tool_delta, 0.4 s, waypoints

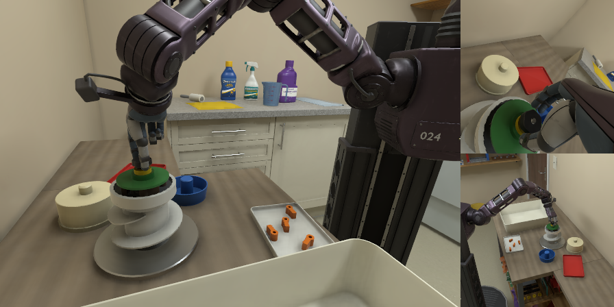R -154 161 403, 0 100 1, -47 0 89, 40, tips 12 13 104, 20 65 106, 5 66 105, -9 33 56, -18 33 50. Base. Camera 1139, 1 34 94, 100 -4 0

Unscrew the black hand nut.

R501498500500500530501t500500500i500500500m500500500r500500500l501500499 B500500500
